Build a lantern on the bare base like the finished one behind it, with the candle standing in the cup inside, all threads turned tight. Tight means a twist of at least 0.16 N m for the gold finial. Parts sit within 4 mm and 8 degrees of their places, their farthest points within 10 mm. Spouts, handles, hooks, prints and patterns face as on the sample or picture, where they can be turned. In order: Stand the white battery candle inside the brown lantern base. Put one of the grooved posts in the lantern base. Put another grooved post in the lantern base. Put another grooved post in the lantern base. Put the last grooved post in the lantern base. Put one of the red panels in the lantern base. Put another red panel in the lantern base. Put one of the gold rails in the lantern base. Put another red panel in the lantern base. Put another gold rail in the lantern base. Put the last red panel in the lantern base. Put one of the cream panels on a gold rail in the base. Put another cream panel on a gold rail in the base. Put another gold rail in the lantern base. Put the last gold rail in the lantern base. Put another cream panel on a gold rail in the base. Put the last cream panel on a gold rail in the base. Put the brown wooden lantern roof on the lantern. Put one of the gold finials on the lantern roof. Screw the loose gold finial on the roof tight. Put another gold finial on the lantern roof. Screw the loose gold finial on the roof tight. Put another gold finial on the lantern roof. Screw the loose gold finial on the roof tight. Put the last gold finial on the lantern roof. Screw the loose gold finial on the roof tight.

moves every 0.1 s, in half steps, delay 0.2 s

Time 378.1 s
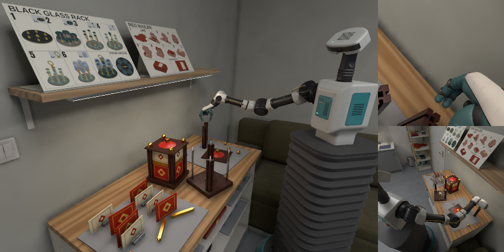C519 R535626655500600500404500529043t515518624i524576625m506576625r490540566l479539560e628588610

R503532497t501512498i499494499m500494499r500500498l500500498
R503536497t500501500i500499500m500499500r500500501l501500501
R503528497t501510498i500495499m500495499r500500499l501500499
R503516497t501513497i500492499m500493498r500500497l501500497
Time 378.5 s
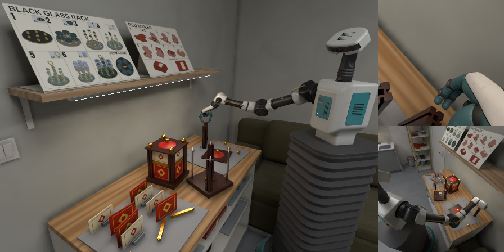C519 R535632655500600500404500530028t516527623i523571625m506571624r490540565l478539558e628590609

Rt502520494i499489498m499489497r500500497l501500497
R505502497t501518494r500500497l501500497
Rt501520493i499489497m499490497r500500497l500500498
Ri499489497l500500498
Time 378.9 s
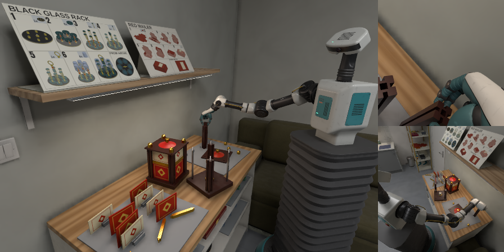C519 R535635655499600500405499530022t516530623i524568625m506568624r490540562l479539556e628591608

Rm500490497r500501497l500500498
Rl500501498
R503498497
R503490497r500501498l500501499
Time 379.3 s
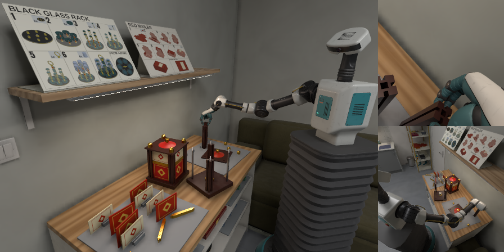C519 R535635655499600500404499530022t516531623i524568625m506568624r490540559l479539553e628591608

R501476496
R489454490
R476434480t502520493r499501499l500501499
R457428456
